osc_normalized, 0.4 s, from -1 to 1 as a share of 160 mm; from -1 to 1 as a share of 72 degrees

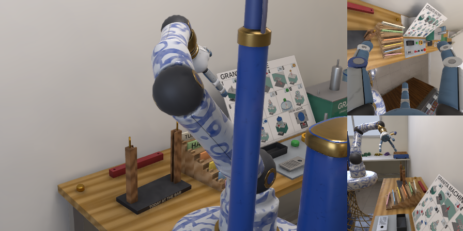R 389 -124 401, 32 -64 -70, -54 -73 41, 142, tips 0 -82 147, 71 41 147, -71 41 147. Base. Camera -671 797 865, 73 -56 -38, -61 -79 1

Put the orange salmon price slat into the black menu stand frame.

[0.089, -0.349, 0.265, -0.073, 0.198, 0.407, -1.00, 0.000, 0.000, 0.000, 0.000, 0.000, 0.000, 0.000, 0.000, 0.000, 0.000, 0.000, 0.000]
